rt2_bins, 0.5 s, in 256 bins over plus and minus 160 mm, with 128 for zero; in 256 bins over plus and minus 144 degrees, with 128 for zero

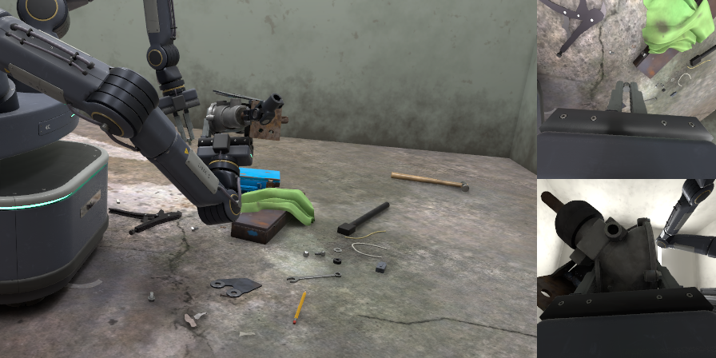R 528 42 395, -1 67 74, -98 15 -16, 77. L 397 334 268, 35 -7 -93, 89 32 31, 11. Camera 612 -1168 612, 1 96 -28, 100 2 9

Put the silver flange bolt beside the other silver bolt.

0 128 128 128 128 128 128 99 131 146 74 146 126 95 255
